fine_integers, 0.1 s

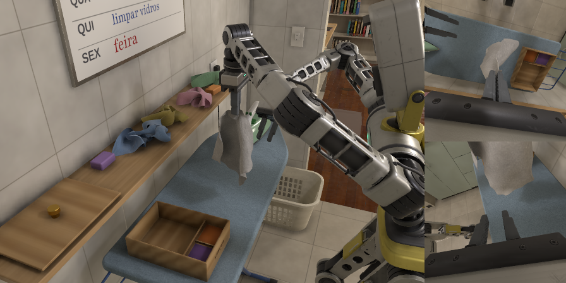R 421 -92 1071, 14 75 -64, 98 -19 0, 28. L 484 51 1227, 0 0 -100, 6 100 0, 2. Base. Camera 236 941 1653, 30 -81 -50, -94 -33 -2
42109,-9204,107138,-18826,-15627,-8774,2763,48386,5105,122658,-943,-31388,-54,230,0,0,0

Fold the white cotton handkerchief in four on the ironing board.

41730,-6325,107745,-19287,-15140,-9000,2763,48390,5117,122671,-947,-31390,-47,460,0,1,0
